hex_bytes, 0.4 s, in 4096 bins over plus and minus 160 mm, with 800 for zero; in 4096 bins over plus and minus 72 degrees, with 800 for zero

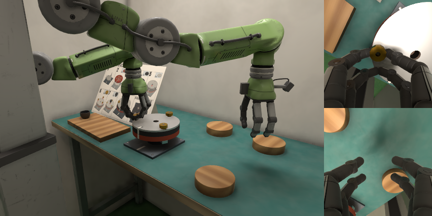R 268 266 628, 0 100 0, 3 0 -100, 49, tips 18 -33 147, 18 33 146, -18 33 147, -18 -32 147. L -105 296 830, 0 100 0, 98 0 -20, 21, tips 19 18 146, 18 -19 146, -18 -4 141, -18 6 142. Base. Camera 406, -1 30 95, 100 2 0

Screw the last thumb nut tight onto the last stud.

8008008008008008009AF8008008008008008008008008008008008008238698088057F84E8CB47FE8FA85B8006A28968007258688008E3868800800800
